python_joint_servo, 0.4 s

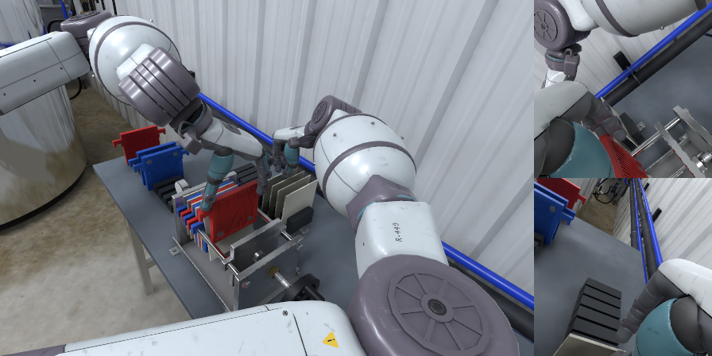R joints 129 34 -92 85 114 -53 -33, 830 1 142, 2 8 -100, 23 97 8, 3, tips 21 42 153, 24 75 155, 9 54 93. L joints 137 26 -84 125 67 -95 90, 604 -85 230, 1 1 -100, -99 14 -1, 107, tips 21 9 153, 30 -110 156, 6 -128 154. Torso joints 281. Base. Camera 323 -443 605, 57 57 -59, 74 -66 9
right.servo_j([2.259, 0.601, -1.606, 1.484, 1.997, -0.932, -0.579])
right.gripper.move(0.003)
right.move_thumb(0.021, 0.042, 0.153)
right.move_index(0.024, 0.075, 0.155)
right.move_middle(0.009, 0.054, 0.093)
left.servo_j([2.395, 0.452, -1.462, 2.189, 1.168, -1.652, 1.564])
left.gripper.move(0.107)
left.move_thumb(0.021, 0.009, 0.153)
left.move_index(0.030, -0.110, 0.156)
left.move_middle(0.006, -0.128, 0.154)
torso.move(0.281)
base.move(0.000, 0.000, 0.000)

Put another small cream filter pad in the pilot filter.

right.servo_j([2.258, 0.602, -1.609, 1.487, 1.994, -0.926, -0.581])
right.gripper.move(0.000)
right.move_thumb(0.022, 0.047, 0.154)
right.move_index(0.025, 0.067, 0.155)
left.servo_j([2.339, 0.485, -1.522, 2.235, 1.079, -1.619, 1.591])
left.gripper.move(0.093)
left.move_thumb(0.020, 0.000, 0.155)
left.move_middle(0.007, -0.117, 0.155)
torso.move(0.280)
